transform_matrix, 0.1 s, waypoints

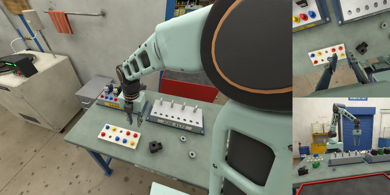R 308 310 146, -1 -1 -100, 0 -100 1, 34. Base. Head 17 44. Camera -1 159 640, 69 21 -69, 29 -96 0
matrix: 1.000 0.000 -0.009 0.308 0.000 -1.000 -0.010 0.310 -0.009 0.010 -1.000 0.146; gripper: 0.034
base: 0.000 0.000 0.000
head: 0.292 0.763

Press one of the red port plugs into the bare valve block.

matrix: 1.000 0.001 0.000 0.307 0.001 -1.000 0.000 0.313 0.000 0.000 -1.000 0.076; gripper: 0.028
base: 0.000 0.000 0.001
head: 0.297 0.759
